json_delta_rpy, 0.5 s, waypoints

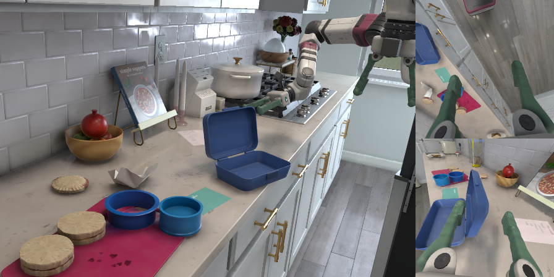R 307 -507 174, 90 -33 -29, -39 -90 -18, 75. L 537 -41 348, 0 0 -100, 0 100 0, 100. Camera 1454 199 518, -75 -58 -33, -63 77 8

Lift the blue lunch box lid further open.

{"right": {"position": {"x": 46.3, "y": -16.3, "z": -15.4}, "rotation": {"roll": 0.0, "pitch": 0.0, "yaw": 0.1}, "grip": 0.65}, "left": {"position": {"x": 0.2, "y": 0.2, "z": -0.2}}}
